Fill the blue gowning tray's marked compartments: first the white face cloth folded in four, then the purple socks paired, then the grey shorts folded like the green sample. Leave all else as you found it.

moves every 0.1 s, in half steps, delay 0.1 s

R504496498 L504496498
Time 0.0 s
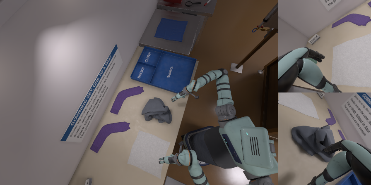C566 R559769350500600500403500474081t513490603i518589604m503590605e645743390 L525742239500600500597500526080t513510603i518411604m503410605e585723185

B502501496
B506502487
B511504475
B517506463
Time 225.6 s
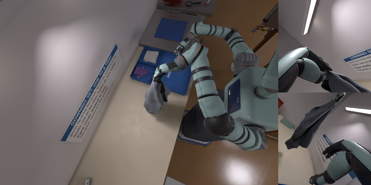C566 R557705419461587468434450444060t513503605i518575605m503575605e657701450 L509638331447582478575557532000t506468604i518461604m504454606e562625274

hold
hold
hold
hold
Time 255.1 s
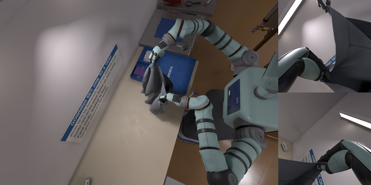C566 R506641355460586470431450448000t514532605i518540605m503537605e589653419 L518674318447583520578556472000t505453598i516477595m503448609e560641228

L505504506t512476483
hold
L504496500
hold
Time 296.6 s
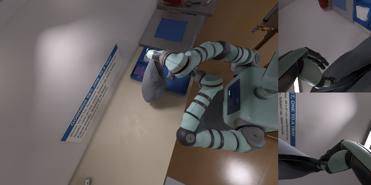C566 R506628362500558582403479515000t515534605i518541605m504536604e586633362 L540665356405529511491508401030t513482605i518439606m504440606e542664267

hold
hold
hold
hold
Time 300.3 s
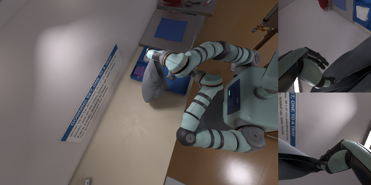C566 R506628362500558582403479515000t515534605i518541605m504536604e586633362 L540665356405529511491508401030t513482605i518439606m504440606e542664267

hold
hold
hold
hold
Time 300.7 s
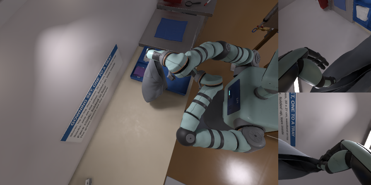C566 R506628362500558582403479515000t515534605i518541605m504536604e586633362 L540665356405529511491508401030t513482605i518439606m504440606e542664267

hold
hold
hold
hold
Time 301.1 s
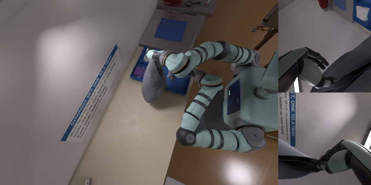C566 R506628362500558582403479515000t515534605i518541605m504536604e586633362 L540665356405529511491508401030t513482605i518439606m504440606e542664267

hold
hold
hold
hold
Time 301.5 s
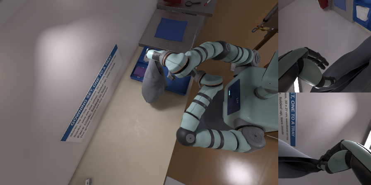C566 R506628362500558582403479515000t515534605i518541605m504536604e586633362 L540665356405529511491508401030t513482605i518439606m504440606e542664267

hold
hold
hold
hold
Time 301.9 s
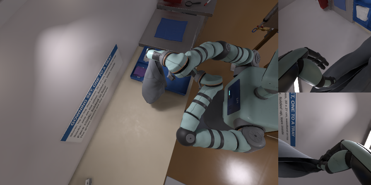C566 R506628362500558582403479515000t515534605i518541605m504536604e586633362 L540665356405529511491508401030t513482605i518439606m504440606e542664267

hold
hold
hold
hold
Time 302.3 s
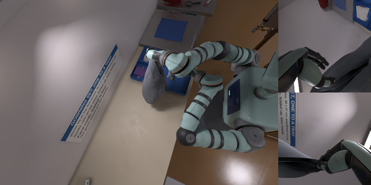C566 R506628362500558582403479515000t515534605i518541605m504536604e586633362 L540665356405529511491508401030t513482605i518439606m504440606e542664267

hold
hold
hold
hold
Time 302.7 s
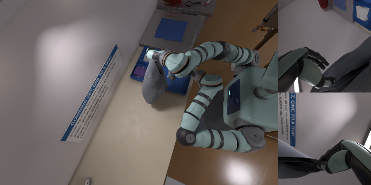C566 R506628362500558582403479515000t515534605i518541605m504536604e586633362 L540665356405529511491508401030t513482605i518439606m504440606e542664267

hold
hold
hold
hold
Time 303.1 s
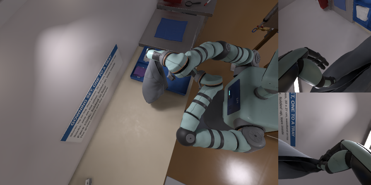C566 R506628362500558582403479515000t515534605i518541605m504536604e586633362 L540665356405529511491508401030t513482605i518439606m504440606e542664267

hold
hold
hold
hold
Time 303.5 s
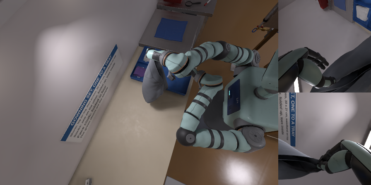C566 R506628362500558582403479515000t515534605i518541605m504536604e586633362 L540665356405529511491508401030t513482605i518439606m504440606e542664267

hold
hold
hold
hold
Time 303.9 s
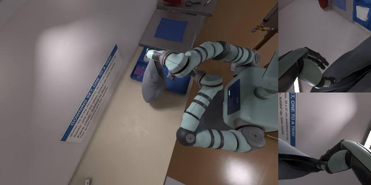C566 R506628362500558582403479515000t515534605i518541605m504536604e586633362 L540665356405529511491508401030t513482605i518439606m504440606e542664267

hold
hold
hold
hold
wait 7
